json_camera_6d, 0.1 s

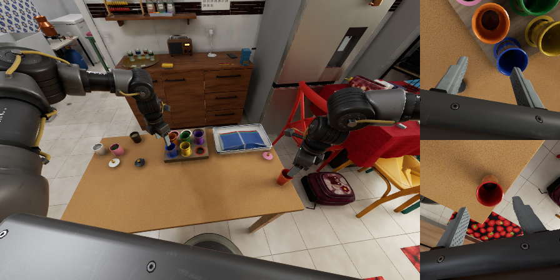R 336 108 559, 0 65 76, 62 -59 51, 66. L -229 -1 681, 0 65 76, 78 47 -41, 66. Base. Camera 633, 0 -65 -76
{"right": {"position": [0.336, 0.108, 0.559], "rotation": [-0.786, -0.469, 0.404, 0.619, -0.593, 0.515], "gripper": 0.066}, "left": {"position": [-0.229, -0.001, 0.681], "rotation": [0.623, -0.593, 0.510, 0.782, 0.469, -0.411], "gripper": 0.066}, "base": [0.000, 0.000, 0.000]}

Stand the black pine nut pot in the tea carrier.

{"right": {"position": [0.335, 0.108, 0.559], "rotation": [-0.786, -0.468, 0.405, 0.619, -0.594, 0.515], "gripper": 0.066}, "left": {"position": [-0.274, -0.016, 0.696], "rotation": [0.623, -0.593, 0.511, 0.782, 0.468, -0.411], "gripper": 0.066}, "base": [0.000, 0.000, 0.000]}
